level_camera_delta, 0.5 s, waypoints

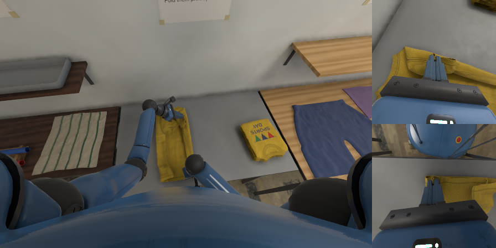R 34 790 147, 0 100 0, -94 0 -34, 4. L -34 745 487, 68 71 21, 29 0 -96, 4. Base. Head 0 60. Camera 821, 0 87 50, 100 0 0

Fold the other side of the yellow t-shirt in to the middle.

R499500499500502498496 L495502499503497494496 B500500500
